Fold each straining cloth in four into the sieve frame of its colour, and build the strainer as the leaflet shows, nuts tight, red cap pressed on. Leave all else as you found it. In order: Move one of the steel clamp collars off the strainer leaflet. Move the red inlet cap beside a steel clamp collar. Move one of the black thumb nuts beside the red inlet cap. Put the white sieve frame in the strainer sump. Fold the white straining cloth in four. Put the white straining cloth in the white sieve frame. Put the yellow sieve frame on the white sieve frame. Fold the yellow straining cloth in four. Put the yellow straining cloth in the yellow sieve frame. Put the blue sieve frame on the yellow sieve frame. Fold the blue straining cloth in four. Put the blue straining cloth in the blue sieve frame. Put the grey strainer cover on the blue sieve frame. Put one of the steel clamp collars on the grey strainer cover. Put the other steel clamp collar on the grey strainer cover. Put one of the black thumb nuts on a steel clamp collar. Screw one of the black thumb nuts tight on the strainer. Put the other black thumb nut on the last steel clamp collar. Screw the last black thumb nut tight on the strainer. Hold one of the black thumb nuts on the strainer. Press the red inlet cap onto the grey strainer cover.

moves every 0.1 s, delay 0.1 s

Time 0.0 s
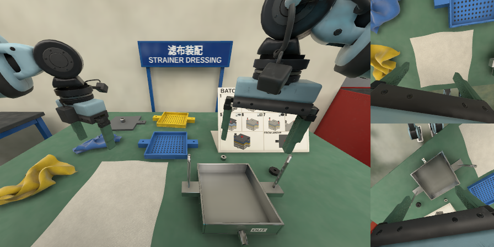C529 R539545307500600500407500537110e591509253 L436560327500600499593500463110e376513280 E521528

hold
R500498500 L500498500
R500494500e501502503 L500494500e501491498
R499488499e501501505 L500488500e501483496
R500483499e499496504 L500483499e502478495
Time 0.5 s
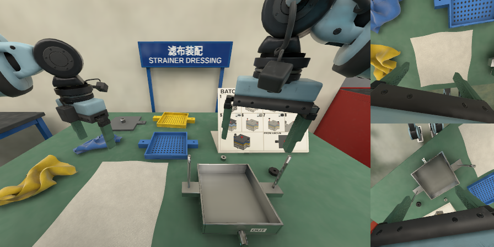C529 R539545307500600500407500537110e591512255 L436560328500600499593500463110e377512279 E521528

R500479500e497492503 L500479499500500500500e502476495
R500474500e496488503 L500474500e503474495
R500476500501500500500e497486501 L500477500e502475496
R500481500e498486500 L500481500e502477497
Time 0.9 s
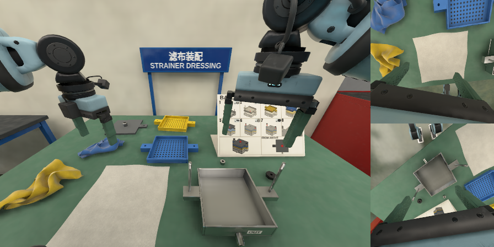C529 R539543309500600500407500537110e590516258 L437558329500600500593500463110e378511280 E521528

R500482500e497486501 L500481500e501478497
R500479500e497485500 L500479500e501478497
R500480500e497484500 L500480500501500500500e501478497
R500480500e497483500 L500480500e501478497
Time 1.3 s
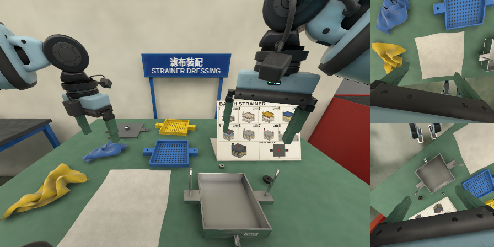C529 R540542311500600501407500537110e590517260 L438558331500600500593500463110e380508280 E521528

R500479500e496483500 L500479500e502477497
R500479500e496483499 L500479500e502477498
R500481500e497483499 L500481500e501478498
R500480500e497482498 L500480500e501477498
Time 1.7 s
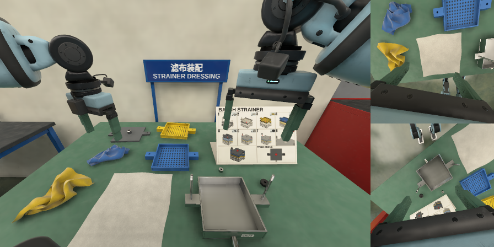C529 R541543314500600501407500537110e590519262 L439558334500600500593500463110e382507282 E521528

R500479499e497481498 L500479500e502476497
R500479499e497481498 L500479500e502476497
R500479500e496481498 L500479500e502476497
R500480500e496481497 L500481500e501476497
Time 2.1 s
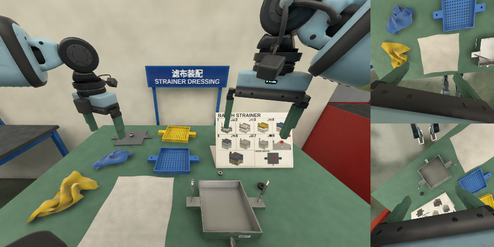C529 R543543317500600501407500537110e589520264 L440558337500600500593500463110e384507284 E521528

R499481500e496481497 L500481500e502475497
R499480500e495481497 L500479500e502474497
R500482501e495481496 L500481500e503474497
R501488501e496484496 L500487501e503476498
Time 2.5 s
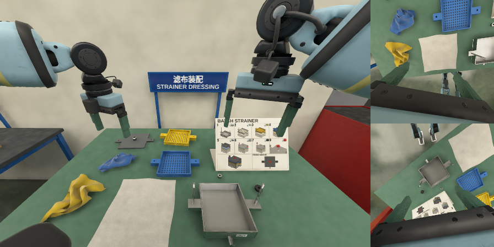C529 R544545321500600501407500537110e590524268 L441560341500600500593500463110e386508287 E521528

R501495501e498491497 L501494501499500500500e503482500
R501499502499500500500e498497499 L501499501
R501502501e499502501 L500502501
R500500500 L500500500500500500500
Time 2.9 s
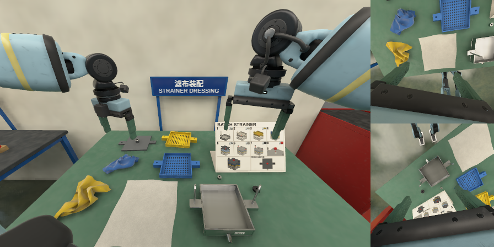C529 R546551325500600499407500537110e590526271 L443566346500600499593500463110e389507291 E521528

hold
hold
L500499500 E499500
E485505
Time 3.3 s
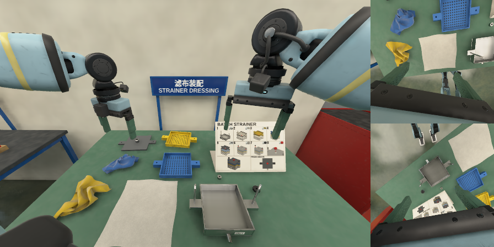C529 R546550325500600499407500537110e590526271 L443565345500600499593500463110e389507291 E521528

E458514
E424525
E393535
E373542
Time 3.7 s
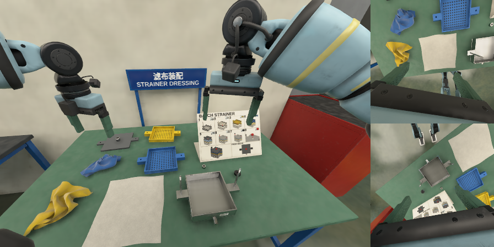C532 R526548332500600500402500517110e580525287 L421564332500600499598500483110e380505267 E510532

E367544
E377541
E400533
E434522
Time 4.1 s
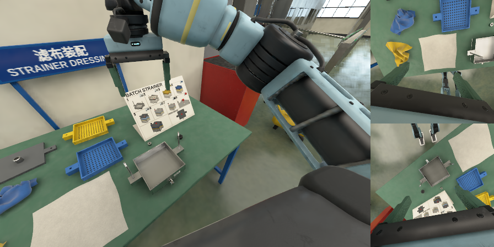C544 R464545329500600500409500458110e534521323 L378560269500600499591500542110e380502192 E475544

hold
hold
hold
R500500500
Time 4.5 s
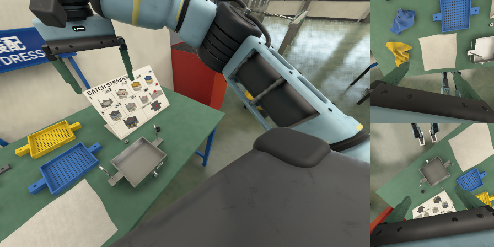C546 R453544324500600500415500448110e523520326 L375559254501600499585500552110e386501179 E469546

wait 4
B500498500
B501496501
B501494502
B501493502
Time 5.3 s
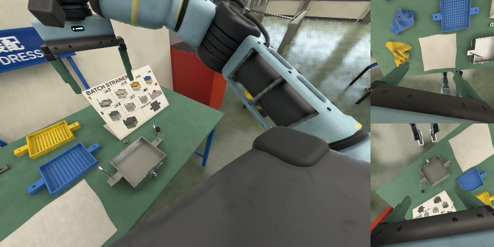C546 R452544324500600500415500448110e523520326 L375559254501600499585500552110e386501179 E468546

B501491502
B502489503
B502487504
B502486504
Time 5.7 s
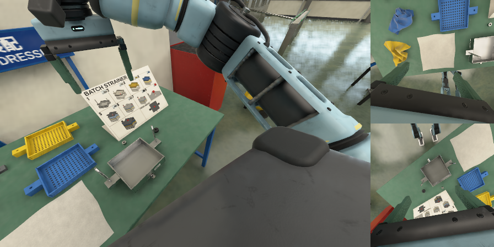C546 R452544324500600500415500448110e523520327 L375559254501600499585500552110e387501179 E468546

B503484504
B503483504
B503481505
L500500500 B503479505
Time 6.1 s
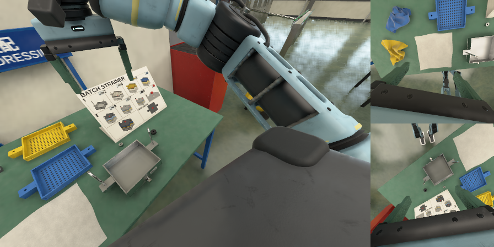C546 R452544324500600500415500448110e523520327 L375559254501600499585500552110e387501179 E468546

B504478506
B504477506
B504475507
B504473507
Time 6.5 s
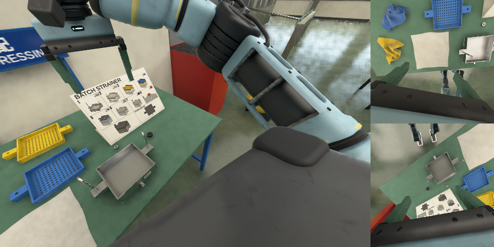C546 R452544324500600500415500448110e522520326 L374559254500600499585500552110e386501178 E468546

B504472507
B505471507
B505470508
B505469509
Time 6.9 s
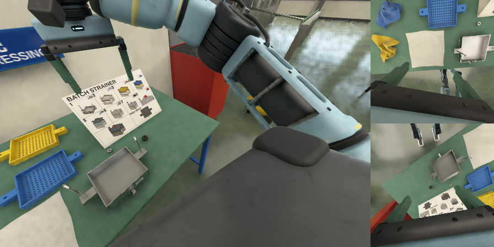C546 R452544324500600500415500448110e523520327 L374559254500600499585500552110e387501179 E468546

B505468509
B506466509
B506465509
B506465509
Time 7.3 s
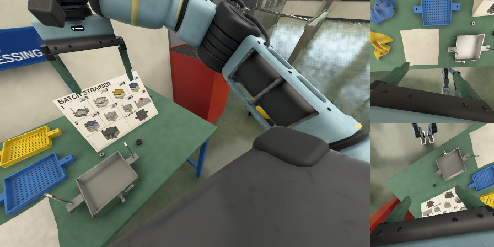C546 R452544324500600500415500448110e523520326 L374559254501600499585500552110e386501178 E468546

B506464509
B506463510
B506462510
B506462510
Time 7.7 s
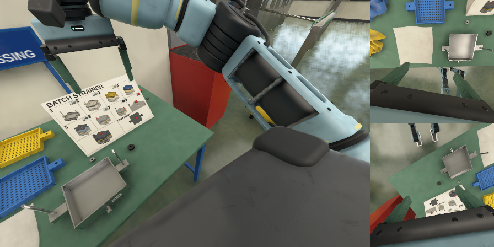C546 R452544324500600500415500448110e523520326 L374559254501600499585500552110e386501178 E468546

B507461510
B507460511
B507460511
B507460510
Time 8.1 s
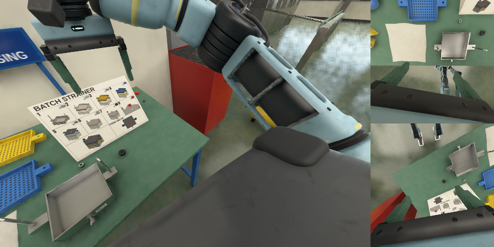C546 R452544324500600500415500448110e524520328 L374559254501600499585500552110e388501179 E468546

B507460510
B506459511
B506459511
B507459511
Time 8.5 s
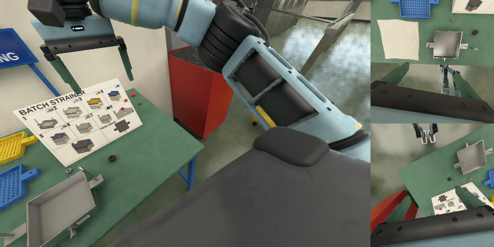C546 R452544324500600500415500448110e524520328 L374559254501600499585500552110e388501179 E468546

B507460511
B507460511
B507460510
B507459510
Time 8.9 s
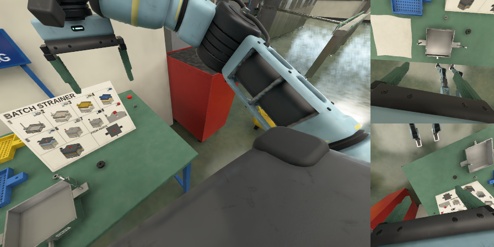C546 R452544324500600500415500448110e524520328 L374559254501600499585500552110e388501179 E468546

B506460510
B506461511
B507461511
B507461510
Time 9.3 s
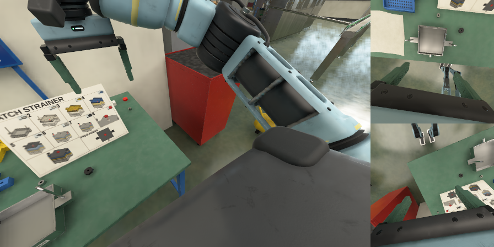C546 R452544324500600500415500448110e522520326 L374559254500600499585500552110e385501178 E468546

B506462509
B506463509
B506464510
B506465510
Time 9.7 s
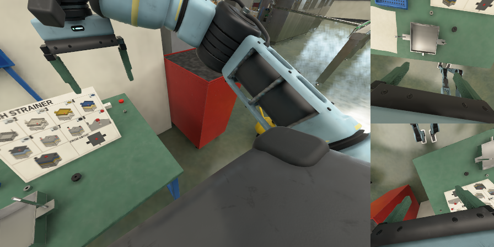C546 R452544324500600500415500448110e522520326 L374559254500600499585500552110e386501178 E468546

B506466509
B505467509
B505468508
B505469508
